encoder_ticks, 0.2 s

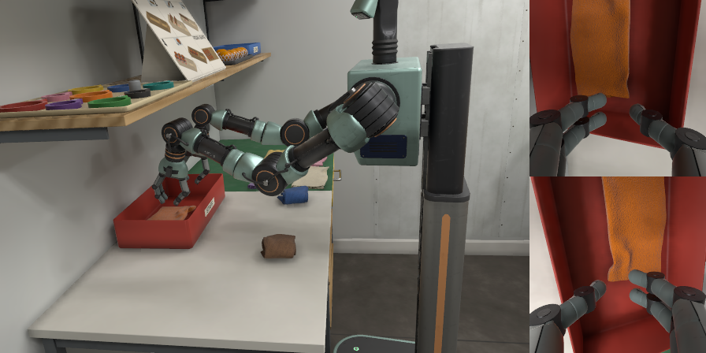R joints 56 -14 53 -5 -92 3, 718 -81 145, 28 10 -95, 95 11 29, 24, tips 0 -21 146, 12 20 147, -12 20 147. L joints 49 -13 66 -7 -97 12, 697 113 144, 30 -7 -95, -95 -10 -30, 24, tips 0 22 145, 12 -20 146, -12 -20 146. Torso joints 672. Base. Camera 0 1217 630, 30 -90 -32, -95 -30 -7
2687,1884,2648,1986,1000,2081,24,0,-21,146,12,20,147,-12,20,147,2608,1899,2797,1969,942,2184,24,0,22,145,12,-20,146,-12,-20,146,672,0,0,2048

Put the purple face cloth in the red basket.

2685,1887,2650,1989,1000,2079,25,0,-22,146,12,20,147,-12,21,147,2609,1897,2795,1965,943,2185,24,0,21,145,12,-21,147,-12,-20,146,672,0,-11,2050
